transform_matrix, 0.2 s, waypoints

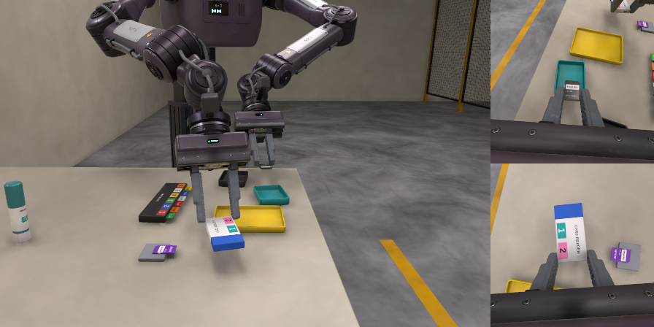R 712 -364 58, 47 -16 -87, -34 -94 -1, 41. L 529 -148 68, 70 -33 -64, -42 -91 0, 23. Camera 1196 -629 294, -81 52 -28, 54 84 0
right matrix: 0.815 -0.339 0.470 0.712 -0.297 -0.941 -0.163 -0.364 0.497 -0.007 -0.868 0.058; gripper: 0.041
left matrix: 0.576 -0.424 0.699 0.529 -0.271 -0.906 -0.327 -0.148 0.772 -0.001 -0.636 0.068; gripper: 0.023

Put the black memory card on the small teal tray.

right matrix: 0.788 -0.412 0.458 0.723 -0.355 -0.911 -0.208 -0.376 0.503 0.002 -0.864 0.033; gripper: 0.031
left matrix: 0.578 -0.412 0.704 0.528 -0.262 -0.911 -0.318 -0.148 0.773 -0.001 -0.635 0.063; gripper: 0.013
